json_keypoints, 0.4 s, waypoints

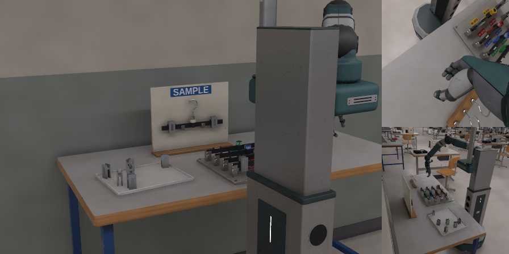R 500 415 118, 60 4 -80, -80 -6 -60, 44, tips 15 18 125, 21 76 126, 4 76 125. Base. Camera -934 -1017 593, 44 87 -23, 89 -46 -1
{"arm": {"points": [428.0, 410.5, 214.0, 525.2, 417.3, 137.0, 474.4, 413.6, 98.9], "thumb": [15.2, 17.6, 124.7], "index": [21.0, 76.2, 125.6], "middle": [3.9, 76.3, 124.9]}, "base": [0.0, 0.0, 0.000]}

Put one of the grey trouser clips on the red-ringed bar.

{"arm": {"points": [427.4, 412.0, 213.9, 524.7, 418.7, 137.0, 473.9, 415.0, 98.8], "thumb": [15.1, 17.4, 125.0], "middle": [3.7, 75.7, 124.8]}, "base": [3.1, 0.1, 0.081]}
